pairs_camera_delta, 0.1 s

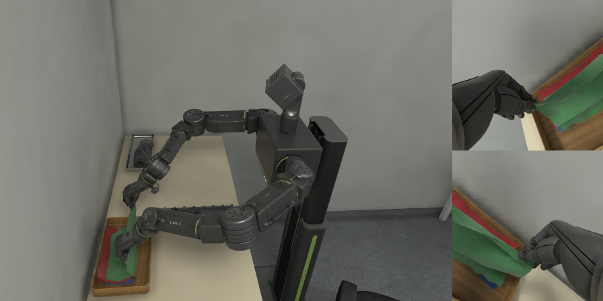R -368 220 1337, -12 86 50, -98 -3 -18, 0, tips 10 40 104, 18 39 105, 2 42 107, -11 39 103, -23 40 92. L -336 343 1145, -13 82 56, 98 3 19, 0, tips 13 -39 105, 18 -44 106, 5 -38 105, -11 -38 103, -23 -40 92. Base. Camera 1069, 7 -85 -52

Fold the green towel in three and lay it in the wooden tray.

R: position x=+8 y=-1 z=+1 rotation rx=+0.0 ry=+0.5 rz=-0.8 thumb thumb_x=+7 thumb_y=+27 thumb_z=-14 index index_x=-2 index_y=-15 index_z=-8 middle middle_x=+2 middle_y=-11 middle_z=-5 ring ring_x=+0 ring_y=+0 ring_z=+0 little little_x=+0 little_y=+0 little_z=+0 | L: position x=+8 y=-1 z=+1 rotation rx=+0.1 ry=+0.5 rz=-0.7 thumb thumb_x=+3 thumb_y=-27 thumb_z=-14 index index_x=-2 index_y=+18 index_z=-7 middle middle_x=-1 middle_y=+7 middle_z=-4 ring ring_x=+0 ring_y=+0 ring_z=+0 little little_x=+0 little_y=+0 little_z=+0 | base forward=+0 left=+0 turn_left=+0.0
